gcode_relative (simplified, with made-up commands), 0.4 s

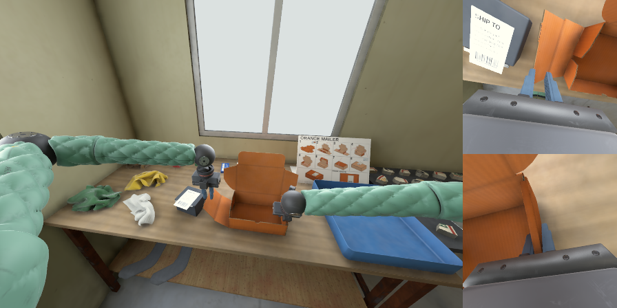R 703 -73 23, 49 5 -87, 11 -99 0, 9. L 621 264 133, 1 -1 -100, 10 -99 1, 20. Base. Camera 145 26 628, 85 23 -47, 26 -96 0

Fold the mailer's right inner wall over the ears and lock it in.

T1 G91 G1 X0.8 Y-4.3 Z17.1 A0.0 B0.0 C0.0 S7.9
T2 G91 G1 X0.1 Y2.1 Z-2.4 A0.1 B0.4 C-0.1 S20.2
